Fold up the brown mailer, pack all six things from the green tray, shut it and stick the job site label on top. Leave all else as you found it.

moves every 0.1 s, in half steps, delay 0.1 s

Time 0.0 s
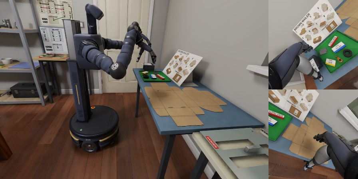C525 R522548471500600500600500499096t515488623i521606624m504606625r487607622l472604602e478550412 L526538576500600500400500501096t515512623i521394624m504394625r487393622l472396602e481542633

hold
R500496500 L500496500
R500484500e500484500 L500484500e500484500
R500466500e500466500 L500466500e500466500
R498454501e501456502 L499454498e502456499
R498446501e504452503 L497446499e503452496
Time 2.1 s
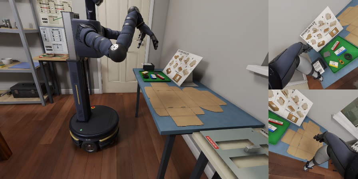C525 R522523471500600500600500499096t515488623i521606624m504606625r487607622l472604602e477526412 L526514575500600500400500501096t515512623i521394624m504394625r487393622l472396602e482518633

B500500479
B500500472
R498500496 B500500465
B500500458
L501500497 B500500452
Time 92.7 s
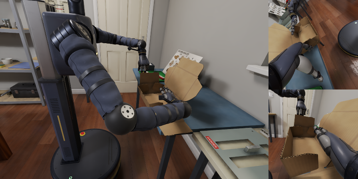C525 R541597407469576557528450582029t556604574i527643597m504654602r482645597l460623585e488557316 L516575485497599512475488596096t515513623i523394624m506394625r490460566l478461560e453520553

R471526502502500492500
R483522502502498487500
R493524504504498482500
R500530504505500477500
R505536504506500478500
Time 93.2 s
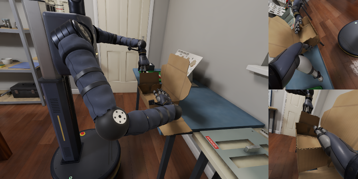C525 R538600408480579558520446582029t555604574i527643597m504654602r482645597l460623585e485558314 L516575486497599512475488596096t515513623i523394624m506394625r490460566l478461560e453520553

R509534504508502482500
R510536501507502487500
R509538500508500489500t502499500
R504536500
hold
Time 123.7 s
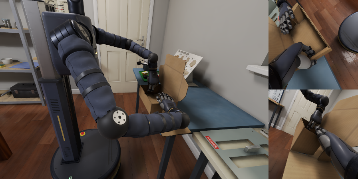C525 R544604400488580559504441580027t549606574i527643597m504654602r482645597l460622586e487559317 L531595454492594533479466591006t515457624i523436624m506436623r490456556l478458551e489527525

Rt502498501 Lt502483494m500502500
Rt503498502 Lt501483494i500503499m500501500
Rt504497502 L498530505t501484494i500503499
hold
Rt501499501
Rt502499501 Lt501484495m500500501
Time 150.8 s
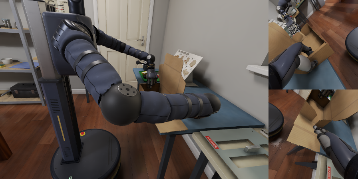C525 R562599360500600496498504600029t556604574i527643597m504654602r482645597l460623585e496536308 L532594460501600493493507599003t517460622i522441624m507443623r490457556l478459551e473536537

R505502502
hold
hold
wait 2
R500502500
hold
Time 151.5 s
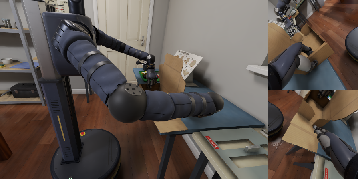C525 R563599360500600496497504600029t556604574i527643597m504654602r482645597l460623585e496536308 L532594460501600493493507600003t517460622i522441624m507443623r490457556l478459551e473536537

hold
hold
R494498517496488500500 Lt500476489
R485494536493476499500
R474492544493482499500
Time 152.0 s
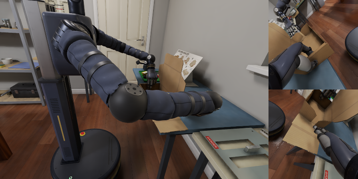C525 R561599363501600494491506599029t556604574i527643597m504654602r482645597l460623585e497536309 L532594460501600493493507600003t517460622i522441624m507443623r490457556l478459551e473536537

R465492540491496500500
R464494538493506499500
R469496542496512500500e495492491
R474498544498514501500e501494497
R481498545500512500500
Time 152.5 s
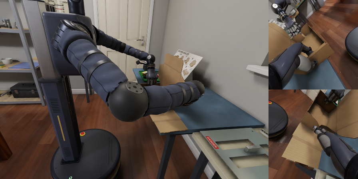C525 R552597374501599488492512599029t556604574i527643597m504653602r482645597l460623585e497535308 L532594460501600493493507600003t517460622i522441624m507443623r490457556l478459551e473536537

R487502542500512500500
R491502537500512500500
R495500523
hold
hold
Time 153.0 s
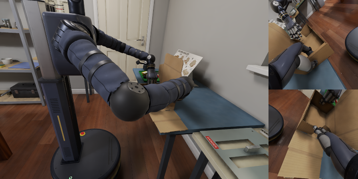C525 R549597382500599488500512599029t556604574i527643597m504653602r483645598l460623585e497536309 L532594460501600493493507600003t517460622i522441624m507443623r490457556l478459551e473536537

R504502495
R511502474500494500500
R518500446498490501500
R531492428491498500500
R544486423482508501500
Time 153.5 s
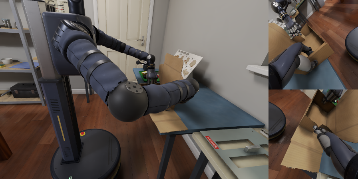C525 R553596372500599485497515599029t556604574i527643597m504653602r483645597l460623585e496534307 L532594460501600493493507600003t517460622i522441624m507443623r490457556l478459551e473536537

R548486437478518501500
R544490455474522503500
R540492469474524503500
R538492474474526503500e528482521
R537492475475524505500
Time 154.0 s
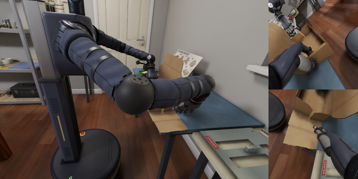C525 R563593359494594466514535593029t556604574i527643597m504653602r482645597l460623585e500531310 L532594460501600493493507600003t517460622i522441624m507443623r490457556l478459551e473536537

R535492476477522504500
R520496487485514502500
hold
hold
R503502501
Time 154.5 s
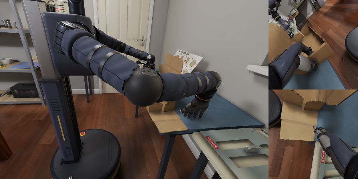C525 R568591355487588455525547585029t556604574i527643597m504653602r482645597l460623585e505528314 L532594460501600493493507600003t517460622i522441624m507443623r490457556l478459551e473536537

hold
R503504501
R503514496 Lt499477489
R502526495
R502530495
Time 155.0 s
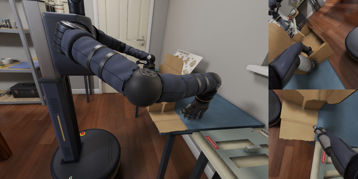C525 R568594354487588455525547585029t556604574i527643597m504653602r482645597l460623585e505529315 L532594460501600493493507600003t517460622i522441624m507443623r490457556l478459551e473536537

R498524496
R485514497
R471506493
R466504492500502500500m501499501
R467502491500506500500
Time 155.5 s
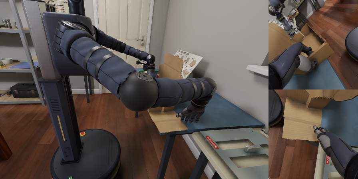C525 R563597353487588455525547585030t556604574i527643597m503654601r482645597l460623585e503530312 L532594460501600493493507599003t517460622i522441624m507443623r490457556l478459551e473536537

R470502491499508503500m501498502
R473498492499508503500m502498502
R484476495m502498503
R494454497500502500500
R475454491505506497500m501500501 L499518503
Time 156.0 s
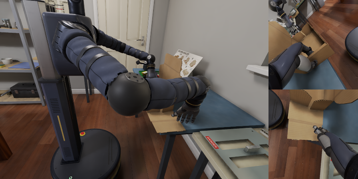C525 R556593351484588456530547583029t556604574i527643597m505653602r482645597l460623585e497529306 L532594460501600493493507600003t517460622i522441624m507443623r490457556l478459551e473536537

R445470483511510496500m500500499
R424488474517512493500 Lt502476489i499512496
R416502471518514492500m499500499
R411506471518516492500
R409508472518516492500
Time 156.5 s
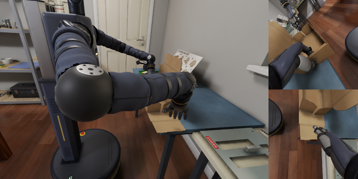C525 R538588346487594469541533585029t556604574i527643597m505653602r482645597l460623585e480522292 L532594460501600493493507600003t517460622i523441624m507443623r490457556l478459551e473536537

R409508472518514492500
R409508472518514492500
R409512472518516492500
R411518471517514493500e412434494
R420536476511512496500
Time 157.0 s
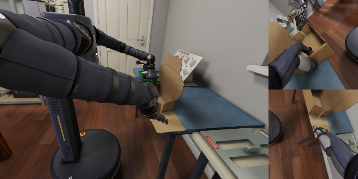C525 R510591338493599489556513581029t556604574i527643597m504653602r482645597l460623585e447500283 L532594460501600493493507600003t517460622i523441624m507443623r490457556l478459551e473536537

R436548483505512497500
R461536492
hold
hold
hold
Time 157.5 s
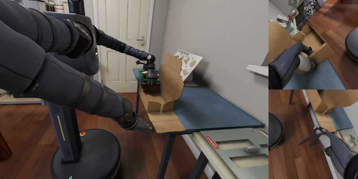C525 R501598336494599492561510579029t556604574i527643597m504653602r482645597l460623585e443496283 L532594460501600493493507600003t517460622i523441624m507443623r490457556l478459551e473536537

hold
R510530501502502499500
R519558505504502498500
R524566507504502500500
R525560509504502498500
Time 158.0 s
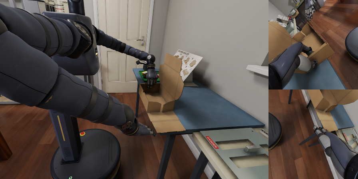C525 R503606337494600494562509578029t556604574i527643597m504653602r482645597l460623585e448500283 L532594460501600493493507600003t517460622i523441624m507443623r490457556l478459551e473536537

R533542518503500496500
R542520530503500496500
R545502532504500498500
R541486528504498498500
R527466519503494496500
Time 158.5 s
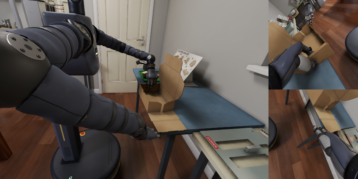C525 R514612343497600497562504578029t556604574i527643597m504653602r482644598l460623585e459511284 L532594460501600493493507600003t518460622i523441624m507443623r490457556l478459551e473536537

R516448509501490497500
R520434507500484500500
R525428512500476500500r500503497
R528428521500472500500m500500501
R525432529496470502500 Lm499509496
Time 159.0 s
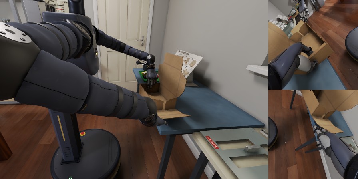C525 R519597346498600497550504586029t556604574i527643597m504652603r482646597l460623585e456508284 L532594460501600493493507599003t518461623i523441624m507444623r490457556l478459551e473536537

R525436537495468503500m500501499r501499500
R524440544496468502500r501499501
R525450553496468502500r501500499 Lt500474488m499507498
R524460560495468503500r500502498l500500501 Lt499473487
R524468564495470503500
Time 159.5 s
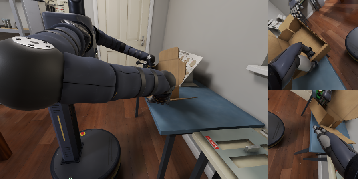C525 R525581357498600492522508597029t556604574i527643597m504653602r483644599l460622585e465512285 L532595460501600493493507599004t519463624i523443624m506445622r490457556l478459551e473536537

R523472567496470500500l501500500
R521480564496472500500r500502497l500501499e572520536
R519486558497478499500r500502497l500500499
R512492539500486500500 Lt497470487i499509497m500505498
Rm499505495
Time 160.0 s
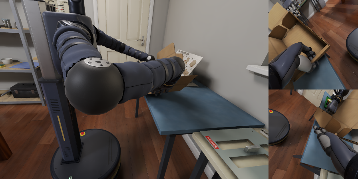C525 R531575372500599488499512599027t556604574i527643597m506649607r481644599l460623585e483519294 L532595461502599490492510599008t520466624i523442624m506444623r490457556l478459551e472537538

Rm497505494
Rm497506493r502504495
Rm498503497r501502498
Rt510492505i500495506m498501500r501500500
Rt523467521i499488513m499490508r502479515l501493507 Lt495470487m500507498
Rt514437539i498473522m499474515r505428516l506458519
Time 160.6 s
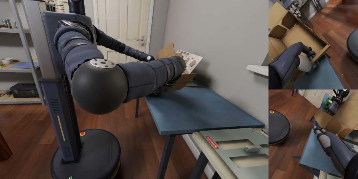C525 R531575373499599488498512599029t560601576i527641600m506649608r481642601l460622585e484520295 L532596461502599489492511599007t519465623i523441624m506444623r490457556l478459551e472537538

Rt481413546i498472520m500466516r508403481l515424501
Rt442412531m500469510r506424454l517428473
R501500502t449443514i499487506m500481504r504467454l507456461
Rt465469499m500491501r501495475l506488470
Rr501500490l504499491 Lt496472487i499512496
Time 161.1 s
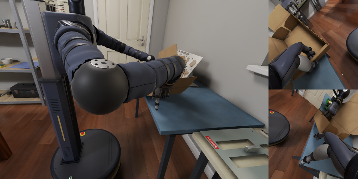C525 R531575374500599488497512599096t522493625i524608624m506607625r490540570l477538565e485520295 L532595460502600491492509599006t518463623i523441624m506443624r490457556l478459551e473536537

Rt493495498r501501492l502500495
R502504499r500501493l501501497
R501516490499500503500r500501495
R500528484498500505500r500501497
R500534479497500506500r500501500
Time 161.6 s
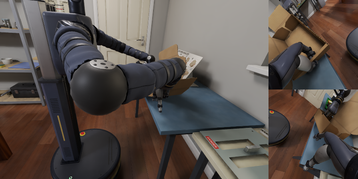C525 R531577372499599489498511599096t515488623i524606624m506606625r490541561l479539559e484520295 L532595460502600492492509599005t518462623i523440625m506443624r490457556l478459551e473536537

R500534479497500506500r500500502
R501534481498500505500r499500503
R499534482499500507500r500499502 Lt495473487i498513495m500509496
R499534482498500508500r500500502
R500536484498500508500r500500502
